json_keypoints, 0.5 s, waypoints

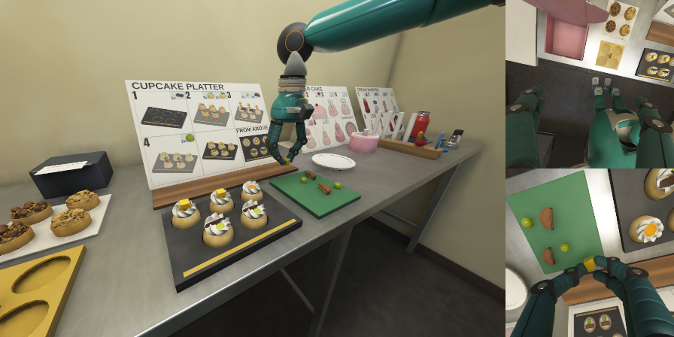R 440 -381 85, 0 0 -100, 36 93 0, 8, tips 0 -12 146, 12 14 147, -12 11 146. L 383 215 412, -1 -1 -100, 0 -100 1, 126, tips 0 75 145, 12 -74 147, -12 -74 147. Base. Head -39 24. Camera 179 -59 233, 71 -58 -41, -63 -77 0
{"right": {"points": [439.6, -381.2, 204.9, 434.6, -394.0, 84.9, 444.7, -367.9, 85.0], "thumb": [0.0, -12.3, 145.7], "index": [11.5, 14.1, 147.4], "middle": [-11.5, 11.5, 145.7]}, "left": {"points": [383.3, 216.1, 531.8, 382.6, 142.4, 412.2, 382.6, 288.5, 411.4], "thumb": [0.0, 75.1, 145.4], "index": [11.5, -74.1, 146.5], "middle": [-11.5, -74.1, 146.5]}, "base": [0.0, 0.0, 0.000], "head": [-0.687, 0.420]}

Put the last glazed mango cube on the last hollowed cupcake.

{"right": {"points": [438.6, -322.4, 215.7, 442.4, -331.6, 95.7, 434.9, -313.1, 95.7], "thumb": [0.0, -8.2, 143.9], "index": [11.5, 8.4, 145.5], "middle": [-11.5, 12.0, 145.6]}, "left": {"points": [381.9, 215.5, 531.7, 382.0, 142.4, 411.8, 382.0, 288.5, 411.6]}, "base": [-0.1, -0.5, 0.000]}
